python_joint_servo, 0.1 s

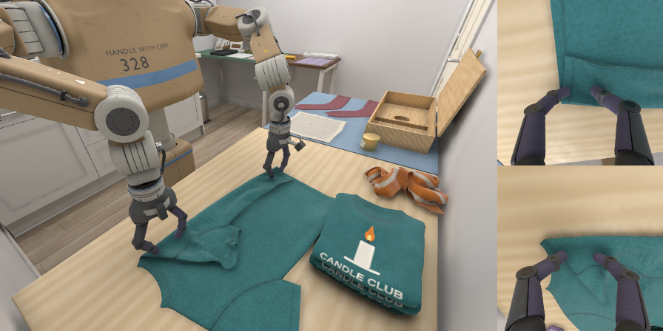R joints 95 33 -120 96 -62 0 72, 393 -278 32, 1 0 -100, 16 99 0, 40, tips 0 -29 146, 0 28 147. L joints 90 -8 -125 50 -61 21 -126, 469 101 29, 0 0 -100, -16 -99 0, 30, tips 0 24 146, 0 -23 147. Torso joints 518. Base. Camera 740 -439 468, -48 67 -57, 82 57 -1
right.servo_j([1.652, 0.576, -2.095, 1.683, -1.076, -0.008, 1.256])
right.gripper.move(0.040)
right.move_thumb(0.000, -0.029, 0.146)
right.move_index(0.000, 0.028, 0.147)
left.servo_j([1.574, -0.136, -2.187, 0.866, -1.067, 0.367, -2.198])
left.gripper.move(0.030)
left.move_thumb(0.000, 0.024, 0.146)
left.move_index(0.000, -0.023, 0.147)
torso.move(0.518)
base.move(0.000, 0.000, 0.000)

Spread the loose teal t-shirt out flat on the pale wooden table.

right.servo_j([1.632, 0.574, -2.099, 1.669, -1.061, -0.020, 1.245])
left.servo_j([1.561, -0.140, -2.194, 0.853, -1.057, 0.365, -2.201])
left.gripper.move(0.031)
left.move_thumb(0.000, 0.024, 0.147)
left.move_index(0.000, -0.024, 0.147)
base.move(0.000, 0.000, 0.001)
